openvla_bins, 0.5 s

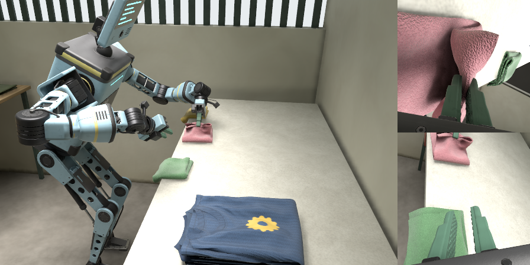R -126 4 1351, 47 21 86, 81 -48 -33, 20. L -1 -37 1727, -9 90 -42, -9 -43 -90, 7. Base. Camera 1540, 0 -91 -41

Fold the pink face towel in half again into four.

128 128 128 128 128 128 46 128 129 133 122 128 129 10 128 128 128
